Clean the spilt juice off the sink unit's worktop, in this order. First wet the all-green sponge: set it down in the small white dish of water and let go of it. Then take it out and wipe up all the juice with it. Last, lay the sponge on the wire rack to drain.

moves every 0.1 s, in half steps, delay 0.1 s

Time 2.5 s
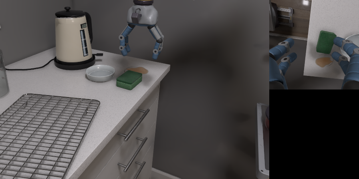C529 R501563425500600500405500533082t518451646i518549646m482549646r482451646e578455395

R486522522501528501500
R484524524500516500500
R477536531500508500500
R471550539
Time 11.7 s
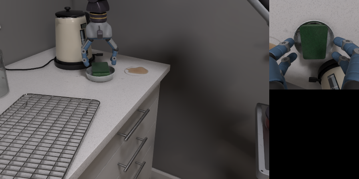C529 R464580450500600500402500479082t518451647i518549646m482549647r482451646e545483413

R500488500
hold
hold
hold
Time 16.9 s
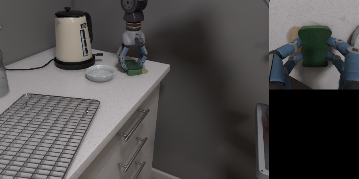C529 R498592468500600500407500462046t518470647i518533647m482533647r482468647e560475422

R549502519
R549502519
R546502513
R538502505
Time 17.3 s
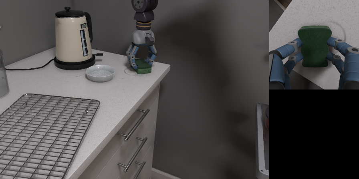C529 R508592472500600500407500463046t518470647i518533647m482533647r482468647e565471423

R517502489
R493502476
R472502471
R459502475
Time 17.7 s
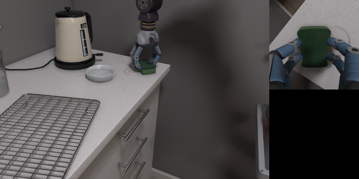C529 R508592468500600500407500463046t518470647i518533647m482533647r482468647e565470421

R452502480
R449502480
R449502480
R454500481
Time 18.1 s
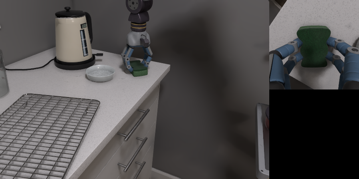C529 R498592464501600500407500463046t518470647i518532647m482532647r482468647e560473420

R468484487
R483466491
R493442493
R493430487
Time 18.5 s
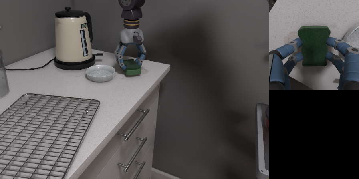C529 R493585462500600500407500463046t518470647i518532647m482532647r482468647e560472417

R481442466
R465468444
R456488426
R456496420
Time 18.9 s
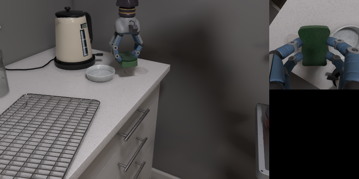C529 R487577451500600500407500462046t518470647i518532647m482532647r482468647e560469411

R463498433
R474500456
R488500479
R496500493
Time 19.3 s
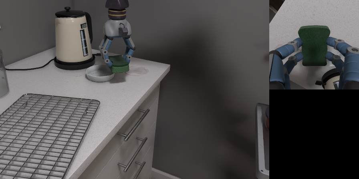C529 R481576441501600500407500462046t518470647i518532647m482532647r482468647e557470406

hold
hold
R489500480
R475500457
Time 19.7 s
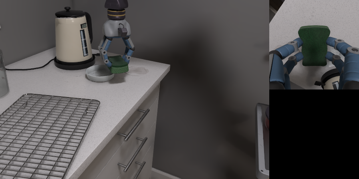C529 R480576439500600500407500463046t518470647i518532647m482532647r482468647e557470406

R461500432
R453500417
R448500406
R446500404
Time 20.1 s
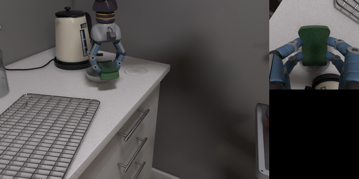C529 R471576422501600500407501462046t518470647i518532647m482532647r482468647e552472398

R446500402
R446500402
R445500403
R445500403
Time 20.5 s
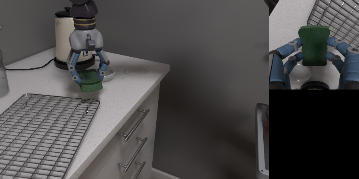C529 R459576402501600500407501463046t518470647i518532647m482532647r482468647e544476389

R446500404
R448502406
R452510416
R461518432
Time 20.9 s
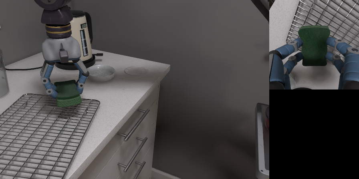C529 R448577382501600500407501462046t518470647i518532647m482532647r482468647e536484380

R477532459
R490542481
R497540497
R500528500
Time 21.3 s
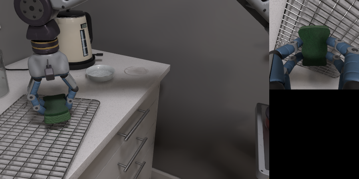C529 R444585376501600500407501462046t518470647i518532647m482532647r482468647e532489378

R501514501
hold
R500502500
hold
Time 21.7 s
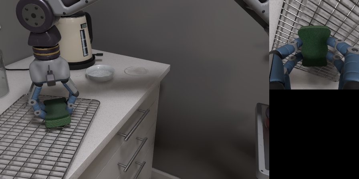C529 R444587376500600500407500462046t518470647i518532647m482533647r482468647e532490378

Rt500503499i500496499m500496499r500504499
Rt500497500i500501500m500501500r500499500
Rt500487500i500511500m500511500r500489500
Rt500481499i500517499m500517499r500483499
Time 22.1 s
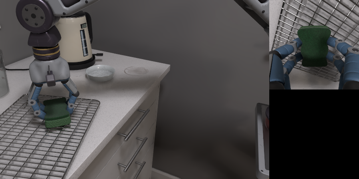C529 R444587376500600500407500462056t518464647i518537647m482537647r482464647e532490378

Rt500483499i500515499m500515499r500484499
Rt500491499r500490499
Ri500504500m500504500r500496500
Ri500501500m500501500
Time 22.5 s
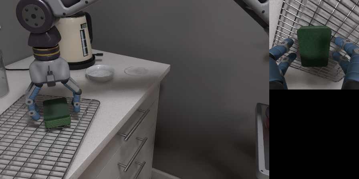C529 R444587376500600500407500462086t518449646i518551647m482551647r482449647e532490378

R500498500
R500482500
R501462501
R504440501
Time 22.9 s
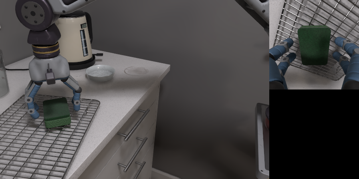C529 R444583376500600500407500462086t518449646i518551647m482551647r482449647e533488378

R511424500
R531418500
R548424501
R558434502500500500500
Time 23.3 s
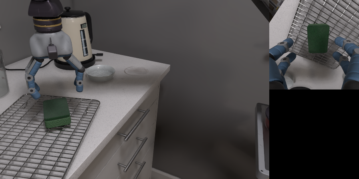C529 R450567376500600500407500462086t518449646i518551647m482551647r482449647e542479378

R555446502
R544460502
R528474500
R514486500
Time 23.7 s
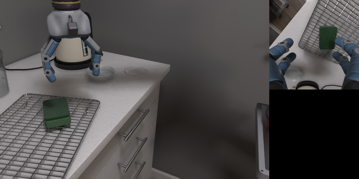C529 R460557377500600500407500462086t518449646i518551647m482551647r482449647e551470378

hold
hold
hold
hold
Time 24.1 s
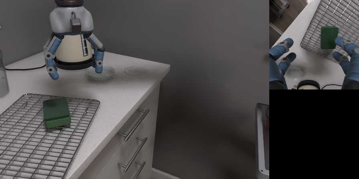C529 R461557377500600500407500462086t518449646i518551647m482551647r482449647e552470378

hold
hold
hold
hold
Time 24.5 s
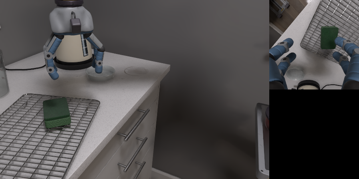C529 R460557377500600500407500462086t518449646i518551647m482551647r482449647e552470378

hold
hold
hold
hold
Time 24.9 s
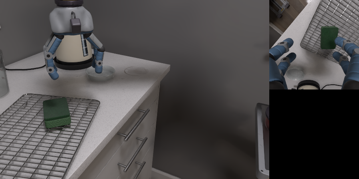C529 R460557377500600500407500462086t518449646i518551647m482551647r482449647e552470378

hold
hold
hold
hold
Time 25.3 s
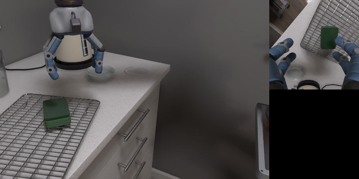C529 R460557377500600500407500462086t518449646i518551647m482551647r482449647e552470378

done
